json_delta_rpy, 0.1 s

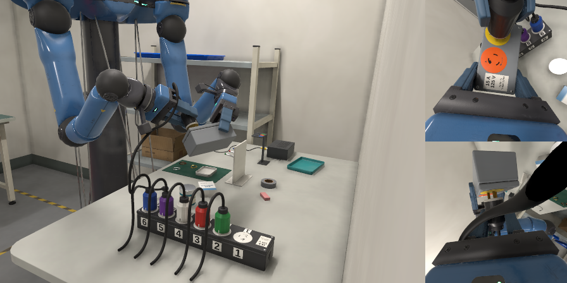R 501 32 303, 7 91 -41, -67 -27 -69, 37. L 550 104 253, 53 -57 -63, -70 12 -70, 74. Base. Camera 1217 -420 471, -77 58 -27, 60 80 4

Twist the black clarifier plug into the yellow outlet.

{"right": {"position": {"x": 2.0, "y": -0.1, "z": -1.9}, "grip": 0.28}, "left": {"grip": 0.68}}
